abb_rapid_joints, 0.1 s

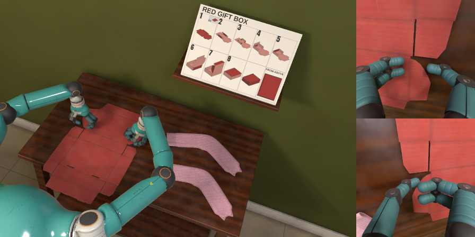R joints 112 58 -62 72 96 -90 -49, 642 -175 25, 0 21 -98, 2 98 21, 0, tips 0 0 146, 12 11 108, -12 12 108. L joints 116 46 -67 66 93 -88 -45, 649 94 8, 0 -16 -99, 0 99 -16, 41, tips 0 29 129, 12 -28 131, -12 -28 131. Torso joints 277. Base. Camera -387 -546 1455, 66 12 -74, 32 -94 13
T_ROB_R: MoveAbsJ [111.7,58.1,-62.3,71.9,96.2,-90.1,-49.4], vmax, fine, tool0;
T_ROB_R: g_MoveTo 0.0;
T_ROB_R: Set_thumb [0.0,0.0,145.6];
T_ROB_R: Set_index [11.5,11.4,107.9];
T_ROB_R: Set_middle [-11.5,11.6,107.9];
T_ROB_L: MoveAbsJ [115.9,46.5,-67.2,66.2,93.2,-88.4,-44.6], vmax, fine, tool0;
T_ROB_L: g_MoveTo 40.5;
T_ROB_L: Set_thumb [0.0,29.4,129.5];
T_ROB_L: Set_index [11.5,-28.2,130.7];
T_ROB_L: Set_middle [-11.5,-28.2,130.7];
Set_torso [277.3];
Set_base [0.0,0.0,0.0];

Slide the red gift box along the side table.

T_ROB_R: MoveAbsJ [110.8,58.2,-62.3,72.6,95.8,-89.3,-49.2], vmax, fine, tool0;
T_ROB_R: Set_thumb [0.0,-0.3,145.3];
T_ROB_R: Set_index [11.5,12.0,108.1];
T_ROB_R: Set_middle [-11.5,12.2,108.1];
T_ROB_L: MoveAbsJ [115.6,46.5,-67.2,66.6,92.9,-88.0,-44.4], vmax, fine, tool0;
T_ROB_L: g_MoveTo 40.4;
T_ROB_L: Set_thumb [0.0,29.6,129.5];
T_ROB_L: Set_index [11.5,-29.3,130.6];
T_ROB_L: Set_middle [-11.5,-29.3,130.6];
Set_base [0.1,0.0,0.0];
